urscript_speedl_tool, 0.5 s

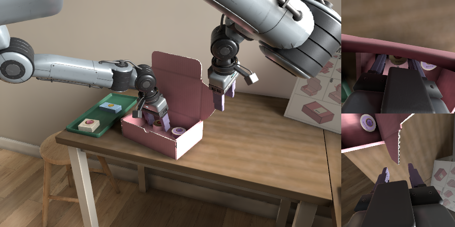R 160 396 817, 12 93 34, 57 -34 75, 54. L -48 547 927, 19 95 24, 79 0 -61, 61. Base. Camera 1289, 0 48 88, 100 1 0

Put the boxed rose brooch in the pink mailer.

speedl(in_tool([0.000, 0.000, 0.000, 0.00, 0.00, 0.00]), a=5) # right
rq_move(107) # right
speedl(in_tool([0.021, -0.023, -0.143, 0.00, 0.00, 0.00]), a=5) # left
rq_move(38) # left
set_base([0.000, 0.000, 0.000])
